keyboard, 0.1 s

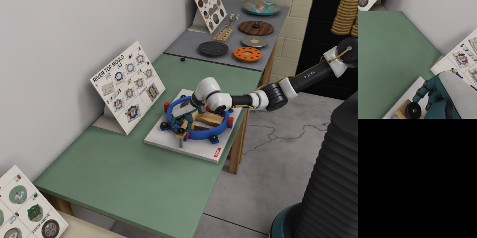R 3 853 1025, 0 100 0, -99 0 13, 18, tips 11 24 124, 19 70 126, 6 44 70, -10 42 62, -22 41 56. Base. Camera 970, 0 61 79, 100 1 0

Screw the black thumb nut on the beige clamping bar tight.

> x9 thumb -2 3 0 index 3 -3 0
